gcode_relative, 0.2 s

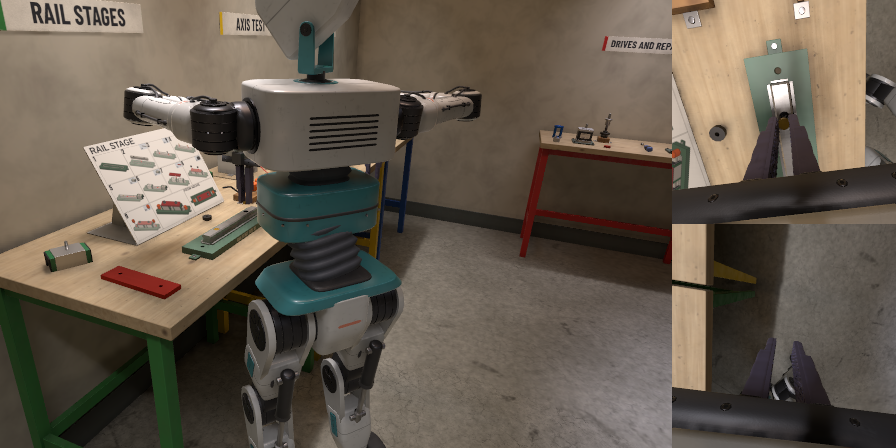R 405 -414 122, 0 0 -100, -77 -64 0, 22. L 433 46 87, 0 0 -100, -78 -63 0, 15. Base. Camera -895 511 588, 79 -48 -38, -50 -86 5

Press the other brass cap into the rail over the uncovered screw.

T2 G91 G1 X-0.7 Y-0.6 Z-13.0 A0.0 B0.0 C0.0 S0.0
